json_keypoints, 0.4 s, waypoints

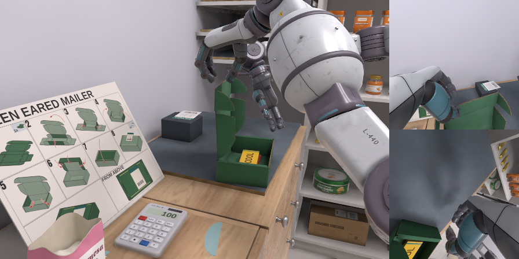R 679 -195 112, -42 77 -49, -30 -63 -72, 51, tips 21 23 153, 30 94 154, 6 94 154. L 766 56 293, 20 -39 -90, -98 -17 -14, 25, tips 21 -35 153, 30 -81 155, 6 -81 154. Base. Camera 466 859 422, 40 -86 -31, -90 -43 1
{"right": {"points": [728.9, -286.9, 171.0, 689.8, -172.9, 137.4, 668.3, -217.2, 86.6], "thumb": [21.5, 22.5, 153.1], "index": [29.9, 93.7, 154.2], "middle": [5.7, 93.7, 154.3]}, "left": {"points": [741.7, 103.3, 400.8, 743.7, 52.6, 289.7, 788.0, 60.3, 296.3], "thumb": [21.1, -35.3, 152.9], "index": [29.9, -81.3, 154.6], "middle": [5.9, -81.0, 154.4]}, "base": [0.0, 0.0, 0.000]}

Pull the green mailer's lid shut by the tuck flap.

{"right": {"points": [728.9, -286.9, 170.9, 689.8, -172.9, 137.3, 668.3, -217.1, 86.7], "thumb": [21.4, 22.3, 153.1], "index": [29.9, 94.2, 154.4], "middle": [5.7, 94.4, 154.5]}, "left": {"points": [742.7, 102.4, 367.7, 749.2, 52.5, 257.3, 784.1, 58.6, 262.4], "thumb": [21.1, -39.3, 152.9], "index": [29.9, -75.2, 154.6], "middle": [5.9, -75.0, 154.4]}, "base": [0.0, -0.1, 0.000]}
